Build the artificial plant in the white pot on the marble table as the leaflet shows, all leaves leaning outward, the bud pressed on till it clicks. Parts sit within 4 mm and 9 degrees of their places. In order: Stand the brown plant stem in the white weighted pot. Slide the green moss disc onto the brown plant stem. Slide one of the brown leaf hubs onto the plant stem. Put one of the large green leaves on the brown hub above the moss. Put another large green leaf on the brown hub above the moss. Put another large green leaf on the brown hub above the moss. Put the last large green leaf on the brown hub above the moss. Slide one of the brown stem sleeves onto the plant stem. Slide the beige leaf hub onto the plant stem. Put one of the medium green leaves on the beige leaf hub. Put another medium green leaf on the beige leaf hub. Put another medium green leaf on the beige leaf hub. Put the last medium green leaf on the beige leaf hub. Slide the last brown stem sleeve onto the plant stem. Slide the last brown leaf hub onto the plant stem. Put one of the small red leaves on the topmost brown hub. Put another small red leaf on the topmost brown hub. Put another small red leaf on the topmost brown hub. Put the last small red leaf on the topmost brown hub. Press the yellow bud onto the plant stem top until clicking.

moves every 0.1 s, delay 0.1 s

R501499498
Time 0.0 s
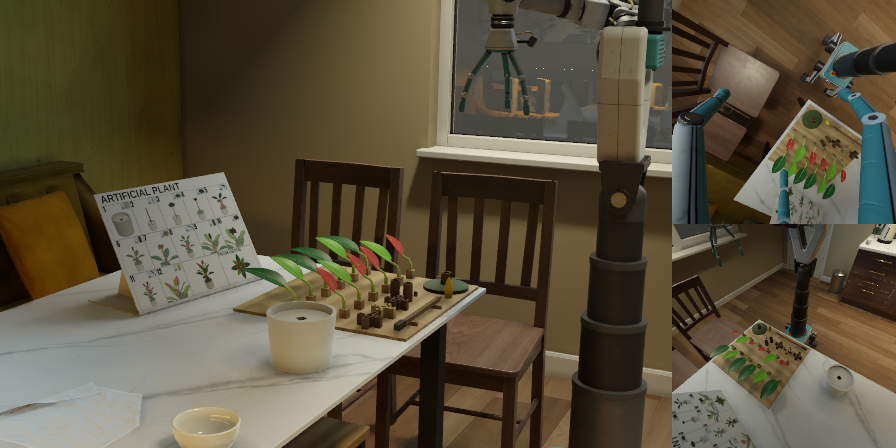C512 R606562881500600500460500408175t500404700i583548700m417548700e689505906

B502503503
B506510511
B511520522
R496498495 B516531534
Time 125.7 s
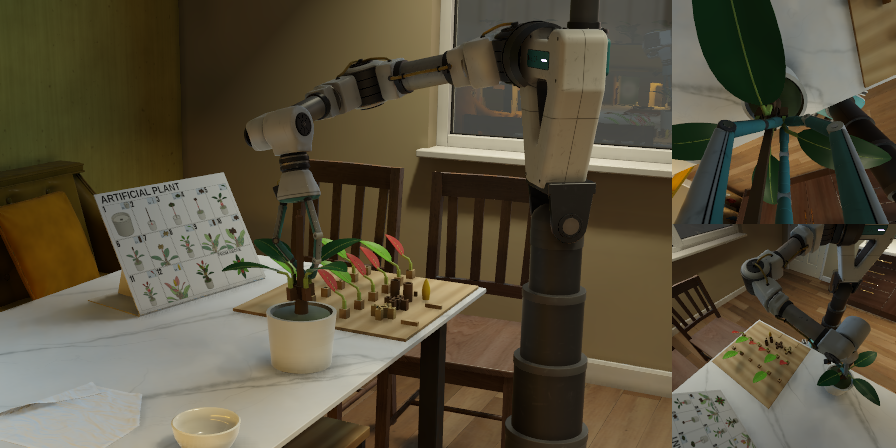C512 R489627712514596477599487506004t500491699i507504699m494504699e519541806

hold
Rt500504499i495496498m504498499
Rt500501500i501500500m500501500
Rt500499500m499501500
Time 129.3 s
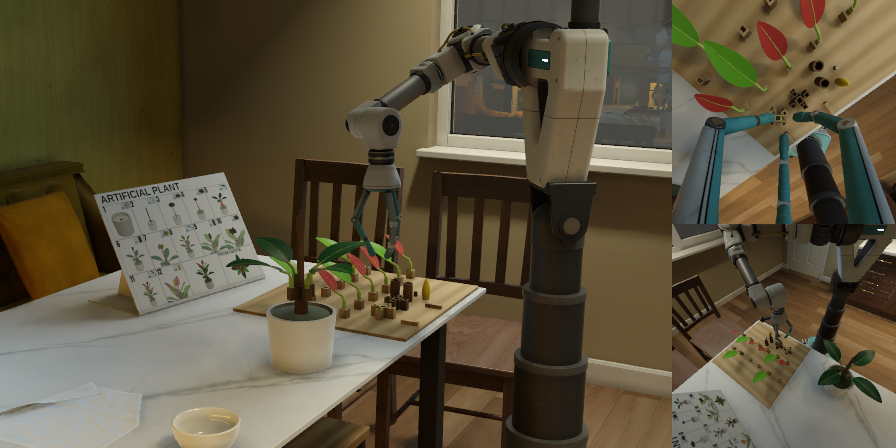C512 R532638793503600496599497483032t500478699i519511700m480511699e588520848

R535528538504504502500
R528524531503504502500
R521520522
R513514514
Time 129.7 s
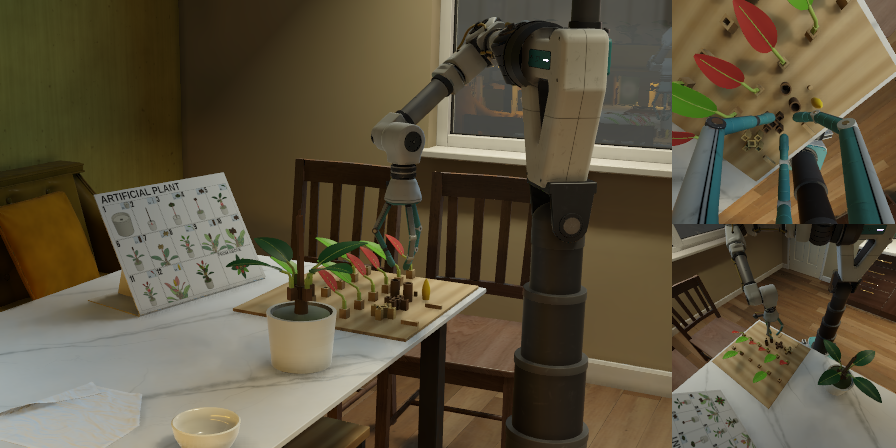C512 R542647805500600499598500479032t500478699i519511700m480511699e596518848

R507508507
hold
hold
hold
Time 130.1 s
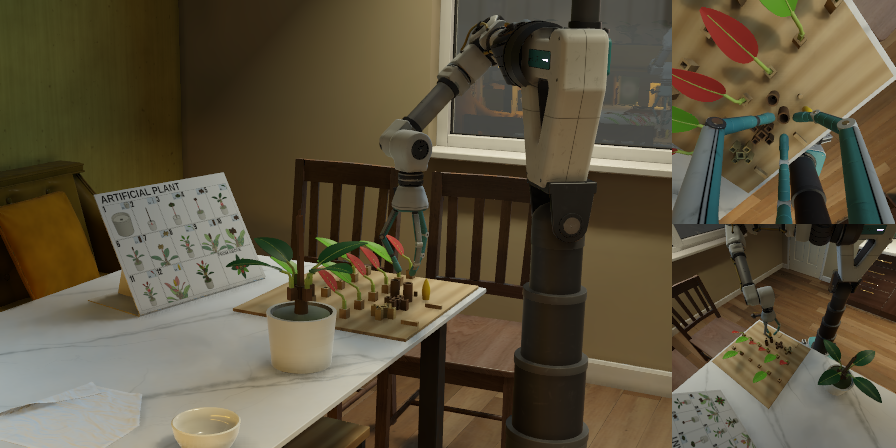C512 R545651809500600500598500478032t500478699i519511700m480511699e597517848

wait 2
R500498498
R499498497
hold
R500499498
hold
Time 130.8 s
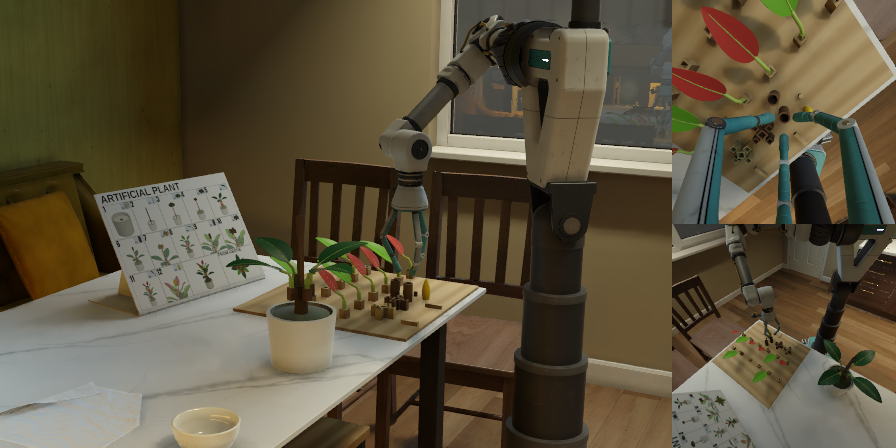C512 R545650809500600500598500478032t500478699i519511700m480511699e597517848

hold
R501506498500501500500
R501512498500502500500
R500519498500503500500
R500520499
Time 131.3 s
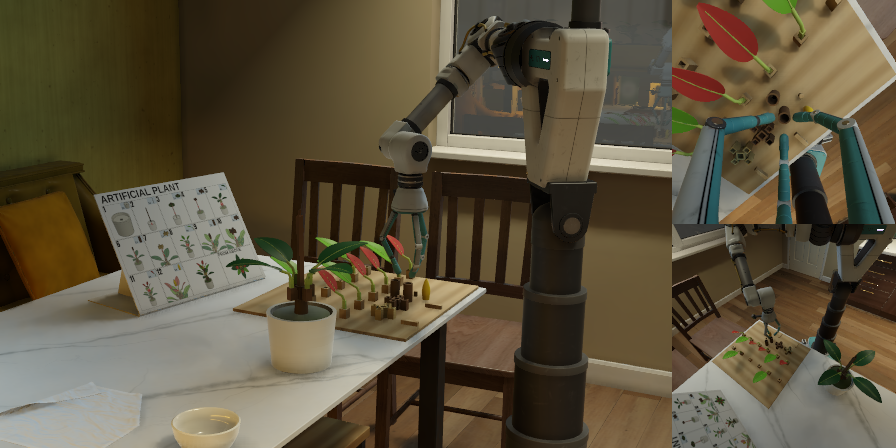C512 R545652808500600500597500477032t500478699i519511700m480511699e596518848

R501519499
R501515499
R501509499
hold
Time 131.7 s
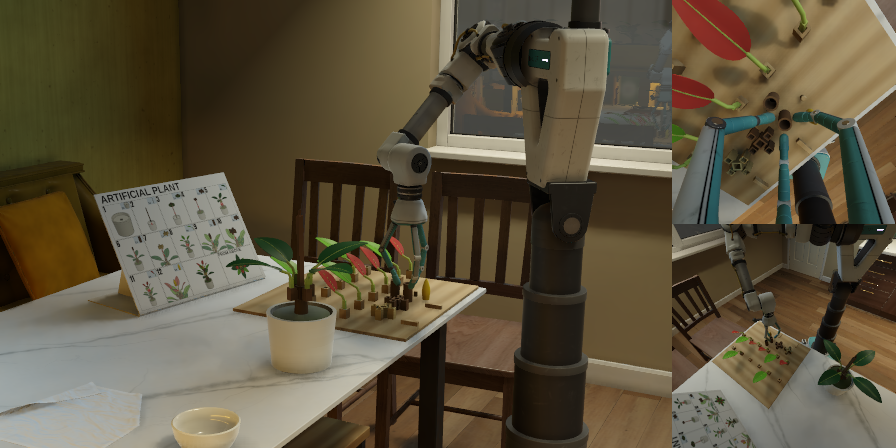C512 R545660809500600500597500475032t500478699i519511700m480511699e590521848

hold
Rt500502500i497499500m502499500
Rt500504500i495498500m504498500
hold
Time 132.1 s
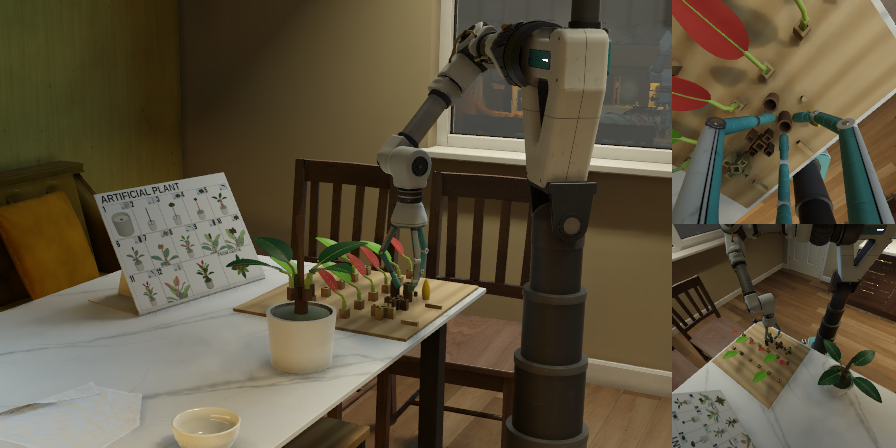C512 R545660809500600500597500475028t500479699i517510700m482510699e590521848

Rt500504500i496497500m504498500
Rt500504500i496497500m504498500
Ri496497500m504498500
Rt500499500i499499499m500499500
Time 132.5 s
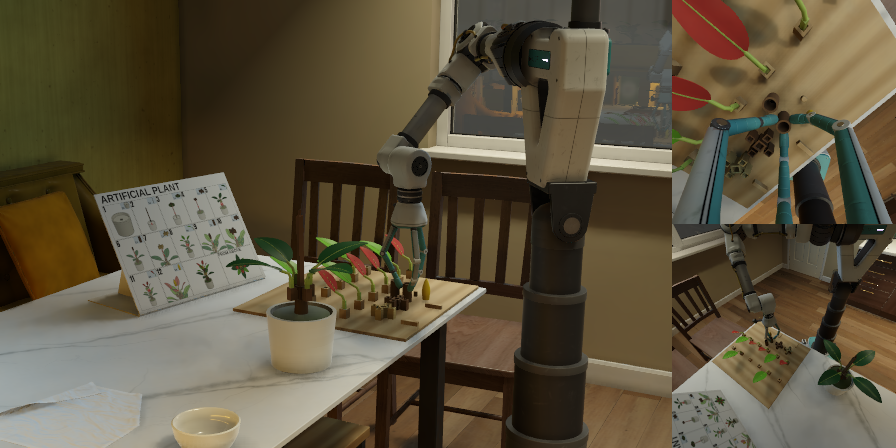C512 R545660809500600500597500475020t500483699i514508700m485509700e590521848

Rt500503499i494497498m505497498
Rt500507498i491495496m509495497
R501496498m509496497
R501493498
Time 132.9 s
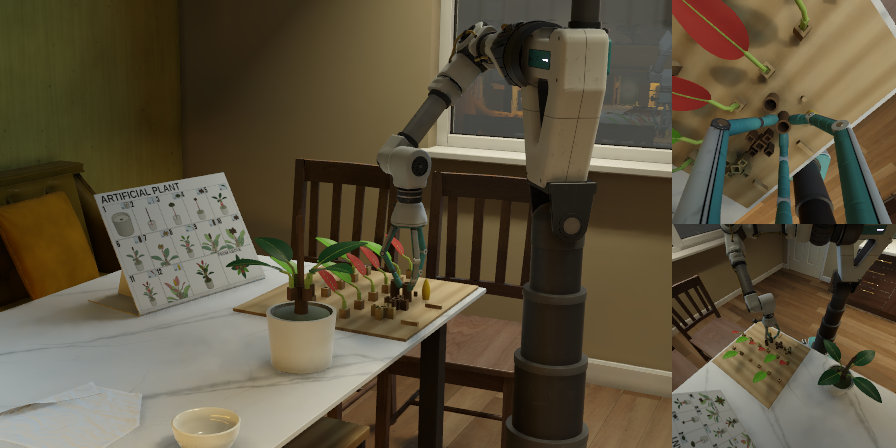C512 R545660809500600500597500475018t500484699i512507699m486508699e590521848

R501487498
R501483499m508495497
R501480499
R501481499
